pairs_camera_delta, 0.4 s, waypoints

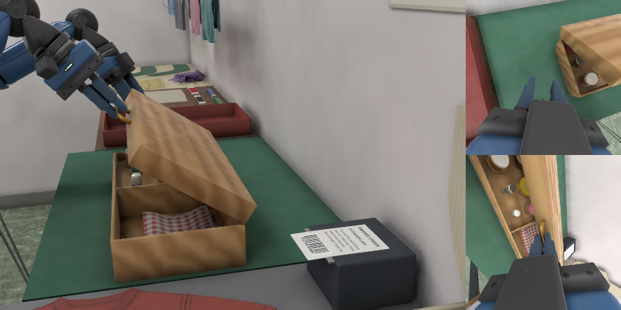R -205 -82 924, 66 66 35, 72 -69 -6, 8. L -224 -125 1248, 58 81 11, -25 30 -92, 33. Base. Camera 1177, -3 -95 -31

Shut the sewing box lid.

R: position x=-44 y=+119 z=+32 rotation rx=+1.6 ry=+2.3 rz=-7.0 grip=-8 | L: position x=+0 y=+0 z=+1 | base forward=+0 left=+0 turn_left=+0.0
